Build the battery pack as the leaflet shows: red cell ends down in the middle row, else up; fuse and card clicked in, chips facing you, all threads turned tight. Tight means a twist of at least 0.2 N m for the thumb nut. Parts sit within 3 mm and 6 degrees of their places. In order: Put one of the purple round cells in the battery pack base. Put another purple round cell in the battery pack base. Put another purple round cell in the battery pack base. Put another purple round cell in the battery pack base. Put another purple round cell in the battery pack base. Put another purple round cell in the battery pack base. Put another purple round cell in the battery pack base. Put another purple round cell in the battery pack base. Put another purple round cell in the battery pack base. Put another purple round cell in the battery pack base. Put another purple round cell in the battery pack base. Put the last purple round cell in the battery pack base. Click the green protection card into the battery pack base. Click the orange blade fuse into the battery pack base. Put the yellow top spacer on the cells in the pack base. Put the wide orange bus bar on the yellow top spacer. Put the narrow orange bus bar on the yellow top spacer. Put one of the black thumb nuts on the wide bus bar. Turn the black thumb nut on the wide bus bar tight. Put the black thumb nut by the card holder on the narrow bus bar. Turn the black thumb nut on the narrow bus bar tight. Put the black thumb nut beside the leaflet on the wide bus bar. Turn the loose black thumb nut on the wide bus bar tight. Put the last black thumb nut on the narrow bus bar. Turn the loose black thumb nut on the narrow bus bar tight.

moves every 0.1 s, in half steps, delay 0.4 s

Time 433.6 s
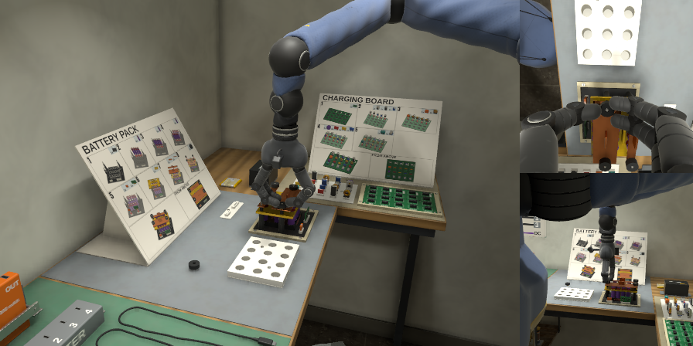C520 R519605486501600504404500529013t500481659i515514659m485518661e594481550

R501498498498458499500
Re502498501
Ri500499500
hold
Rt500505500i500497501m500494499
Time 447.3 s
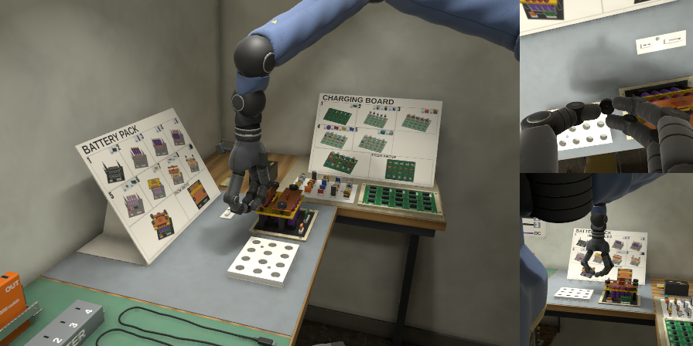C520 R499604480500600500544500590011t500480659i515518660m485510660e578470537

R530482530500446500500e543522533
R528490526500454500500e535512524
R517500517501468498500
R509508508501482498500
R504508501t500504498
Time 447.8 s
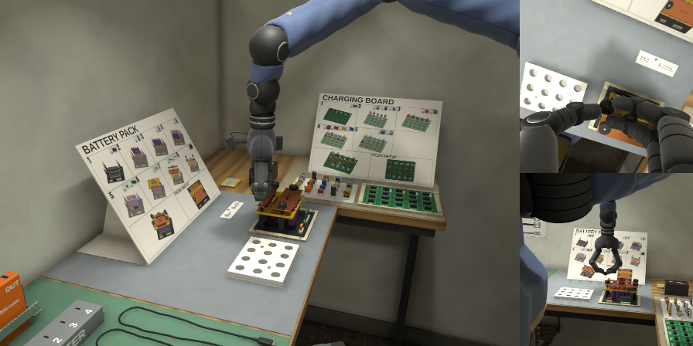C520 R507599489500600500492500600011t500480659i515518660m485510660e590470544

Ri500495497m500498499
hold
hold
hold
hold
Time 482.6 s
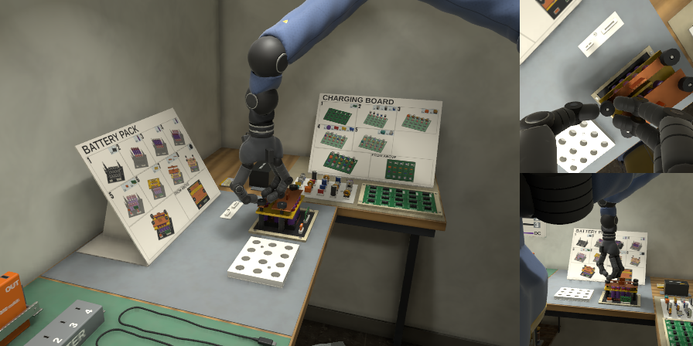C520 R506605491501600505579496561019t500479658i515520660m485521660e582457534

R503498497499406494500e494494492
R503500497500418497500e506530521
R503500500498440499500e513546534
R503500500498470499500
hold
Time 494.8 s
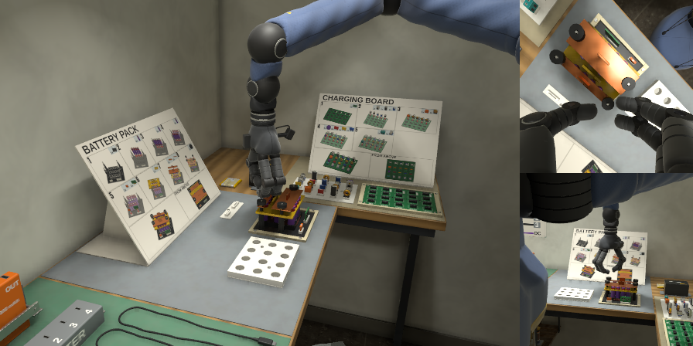C520 R507596492502600503538502408026t500475658i515523660m485524660e590475546

R523432506498474499500
R517452504498480499500
R512468502498488499500
R507484498500494500500
hold
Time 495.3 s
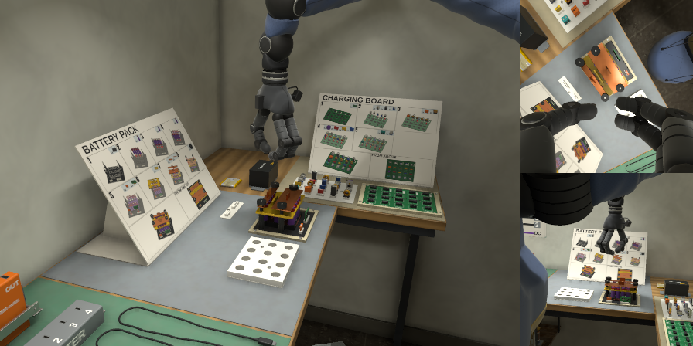C520 R512574494500600501558501419026t500475658i515523660m485524660e602459547

hold
hold
hold
hold
hold
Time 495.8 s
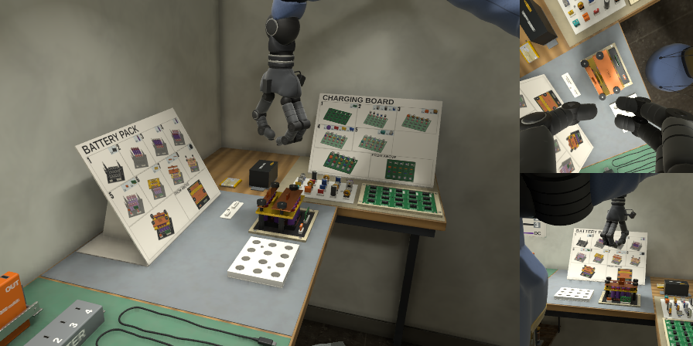C520 R515567495499600500567501425026t500475658i515523660m485524660e607457548

hold
hold
R501496496
hold
hold
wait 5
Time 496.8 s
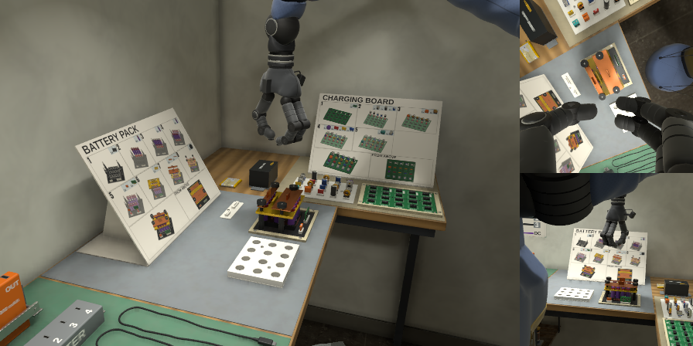C520 R515566495499600500566501425026t500475658i515523660m485524660e607456547

hold
hold
hold
hold
hold
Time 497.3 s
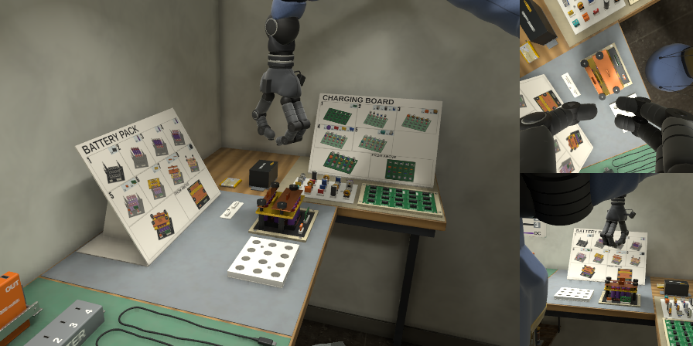C520 R515566495499600500566501425026t500475658i515523660m485524660e607456547

done
